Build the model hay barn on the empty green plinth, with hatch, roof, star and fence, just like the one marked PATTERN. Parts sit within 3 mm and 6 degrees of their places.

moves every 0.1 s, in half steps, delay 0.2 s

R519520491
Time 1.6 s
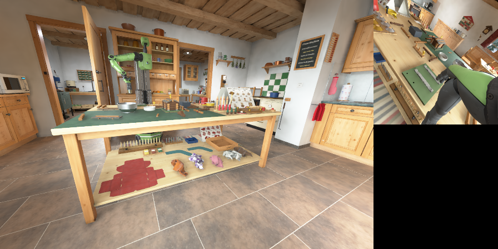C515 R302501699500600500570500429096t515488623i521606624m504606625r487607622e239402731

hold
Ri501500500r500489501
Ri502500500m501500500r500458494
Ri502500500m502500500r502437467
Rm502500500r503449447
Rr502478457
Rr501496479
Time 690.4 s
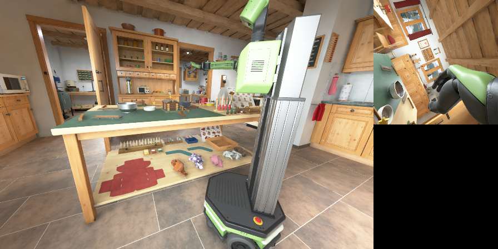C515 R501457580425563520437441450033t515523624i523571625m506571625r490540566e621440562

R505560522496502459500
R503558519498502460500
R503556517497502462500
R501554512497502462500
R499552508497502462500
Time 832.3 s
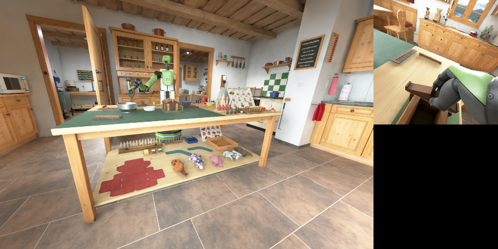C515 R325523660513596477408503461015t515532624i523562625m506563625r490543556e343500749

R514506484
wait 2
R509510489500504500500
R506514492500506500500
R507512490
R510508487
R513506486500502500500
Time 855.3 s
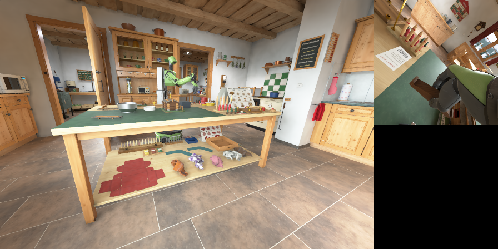C515 R525506637479597491538500408015t515530624i523560625m506560625r490543556e471475711

R500460500e500454500
R500458500e500454500
R500458500e501454498
R500460500e500456500
R500462500e500456500
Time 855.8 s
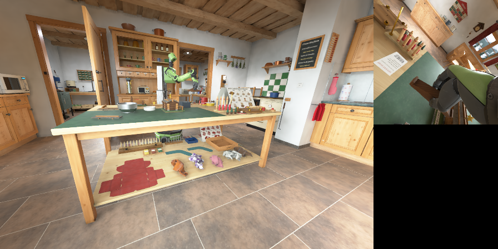C515 R525494637479597491538500408015t515530624i523560625m506560625r490543556e471461711

R500460500e500456500
R500462500e500456500
R500468500e500458500
R500480500e500466500
R500490500e500480500
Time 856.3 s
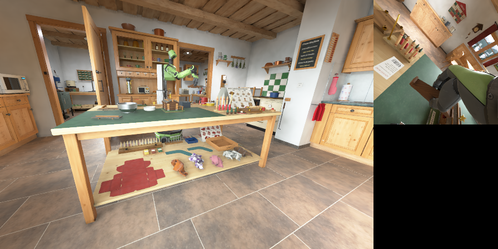C515 R525484637479597491538500408015t515530624i523560625m506560625r490543556e471453711

hold
Rt500516496
hold
hold
hold
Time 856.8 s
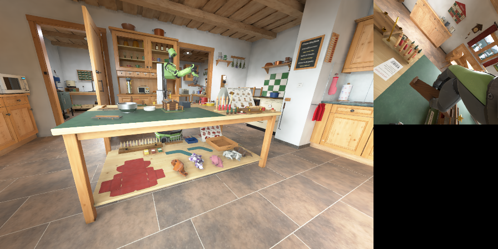C515 R525481637479597491538500408015t515530624i523560625m506560625r490543556e471449711

B500500498
B500500489
B500500480
B500500479
B500500488
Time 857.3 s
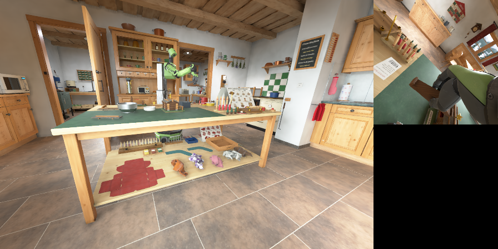C515 R522481635478597491537500407015t514530624i523560625m506560625r490543556e470449710

B499500490
B498500482
R498500499 B497500468
B497500456
R493502497 B496500445
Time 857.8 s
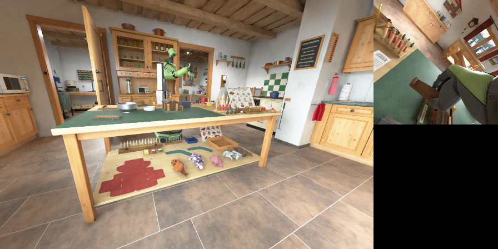C515 R510481629478597492531500405015t514530624i523560625m506560625r490543556e462448708

R496502498 B495500436
B494500430
B494500424
B493500421
R498502499t502516495i499493498 B493501419
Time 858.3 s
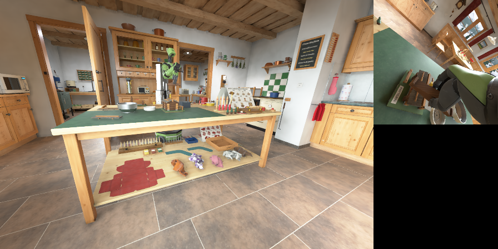C515 R456481614476597498506500400015t514530624i523560625m506560625r490543556e428448702

B493500420
B494501422
B494501428
B495501435
B497500441
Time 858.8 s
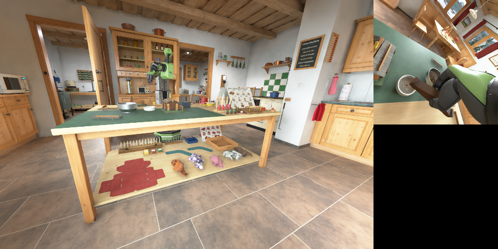C515 R395481616478597504481500402015t515530624i523561625m506560625r490543556e397449704

R509496480 B498500449
B498500461
B498500475
R520502470 B498499489
R517500472
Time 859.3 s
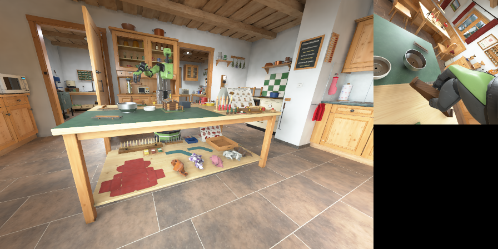C515 R357481624479597508464500407015t515531624i523561625m506560625r490543556e373449712

hold
hold
hold
hold
hold
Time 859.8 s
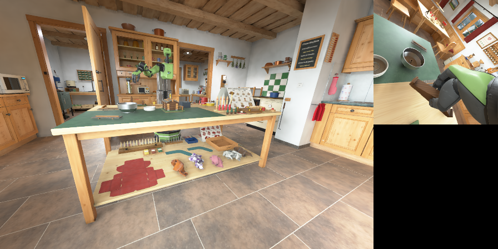C515 R356481625479597508463500407015t515531624i523561625m506560625r490543556e370449713

B500500500
R515496472
R515488472e499478497
R513484471e499472497
R512490473
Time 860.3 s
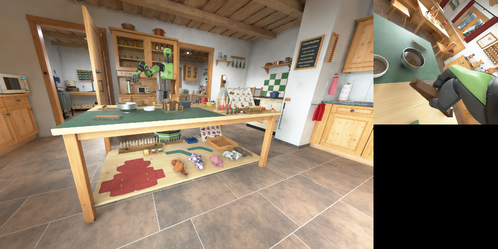C515 R356480625479597508463500407015t515531624i523561625m506560625r490543556e370449713

hold
hold
hold
hold
R515508476500504500500
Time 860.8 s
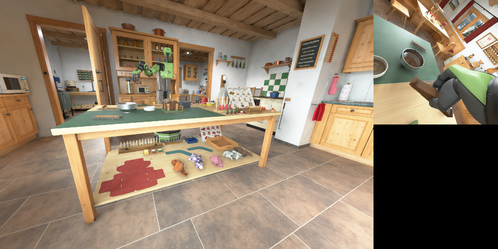C515 R356478625479597508463500407015t515531624i523561625m506560625r490543556e370447713

R516518483501508498500
R520532494503514497500
R522544505503520497500
R522558519505528498500
R522564530505532498500
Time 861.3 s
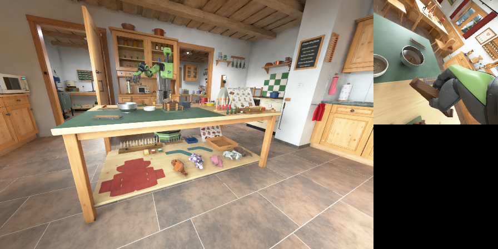C515 R357483628481598511456501410015t515531624i523561625m506560625r490543556e370449714

R521566536505536498500
R520568539503536499500
R518566543502536501500
R516566547503536503500
R515562549503536503500
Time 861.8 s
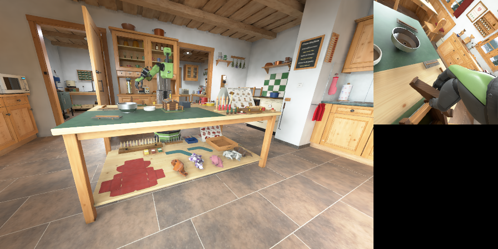C515 R358500646488598518430505429015t515531624i523561625m506560625r490543556e365462723

R515560550502534505500
R513560554499534506500
R511564553499532508500
R513566534500524504500t500516494i499492497m500493497
R515566511502514501500
